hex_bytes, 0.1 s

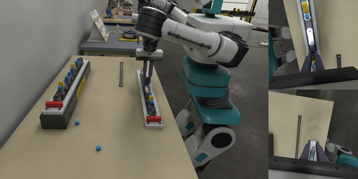R 58 291 1213, 0 100 0, 100 0 4, 22. L 88 417 903, 0 100 0, -100 0 -4, 14. Base. Camera 479, 2 46 89, 100 -5 0

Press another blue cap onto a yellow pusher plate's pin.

800800800800800800D3B800800800800800800D07800800800
